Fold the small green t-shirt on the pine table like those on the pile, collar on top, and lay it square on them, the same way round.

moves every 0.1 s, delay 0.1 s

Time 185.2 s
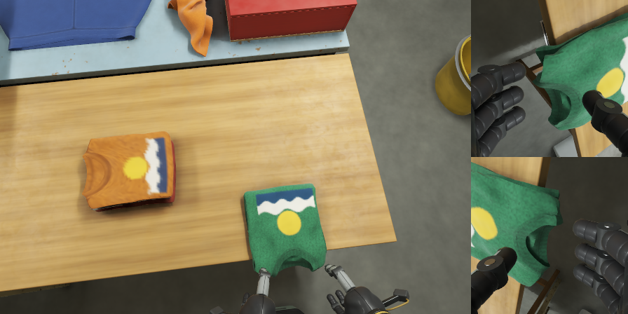C573 R560700238480589540539545420052t500461645i523529646m500531647r477529647e635606237 L516700234511589544521455587052t500539645i523471646m500469647r477471647e442605215

hold
hold
hold
R503499501499503502500t500501500i500542500m500506500r500542500 L496499501499496498500t500499500i500458500m500494500r500458500
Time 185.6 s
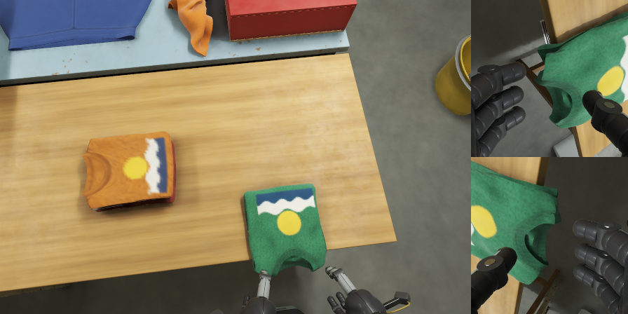C573 R560699238480589540540545420052t500461645i523529646m500531647r477529647e635606237 L516699234511589544521455587052t500539645i523471646m500469647r477471647e442605215

R507498502497506503500t500498500i500568487m500509500r500568487 L493499502499492495500t500503500i500432487m500491500r500432487
R508499503496507504500t500494500i500563482m500511500r500562481 L492499502499491494500t500505500i500437482m500489500r500438481
R508499504496507505500i500531486 L491499502498490494500t500505500i500469486
R509499505496508505500i500512491r500514489 L491499503498490494500i500488491r500485489
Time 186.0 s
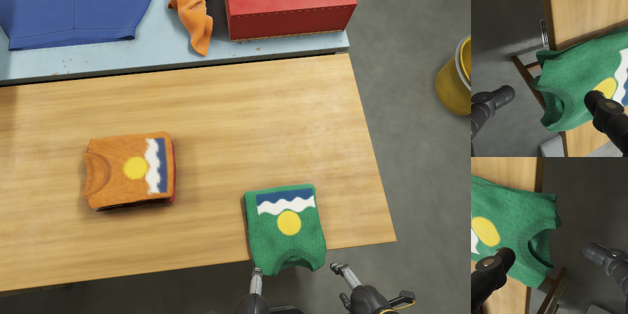C573 R564699239478590538529543414066t500458645i523597634m500541647r477596634e644607234 L512699235512589543506456590066t500542645i523403634m500459647r477404634e436607210

R510499505496509505500i500506495r500505496 L491499504498489494500i500494495
R509499505496509505500 L490499504498489493500r500497498
R509499504496509505500r500501500 L490499503497488493500
R509498504495509506500r500501499 L490499503497487492500
